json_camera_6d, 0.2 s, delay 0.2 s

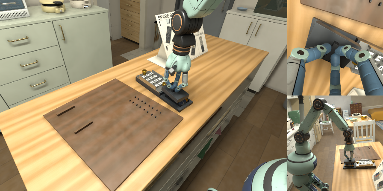R 126 -35 666, -4 79 61, -57 -52 64, 6, tips 0 -16 146, 6 4 146, -8 5 144. Base. Camera 467, 4 -77 -63
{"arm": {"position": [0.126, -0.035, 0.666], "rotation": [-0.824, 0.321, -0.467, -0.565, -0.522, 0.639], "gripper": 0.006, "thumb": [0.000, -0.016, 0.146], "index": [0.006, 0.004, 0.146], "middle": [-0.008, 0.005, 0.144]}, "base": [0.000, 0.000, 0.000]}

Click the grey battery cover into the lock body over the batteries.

{"arm": {"position": [0.142, -0.026, 0.679], "rotation": [-0.746, 0.391, -0.539, -0.665, -0.472, 0.579], "gripper": 0.000, "thumb": [0.000, -0.005, 0.141], "index": [-0.007, -0.004, 0.138], "middle": [0.000, 0.000, 0.139]}, "base": [0.000, 0.000, 0.000]}
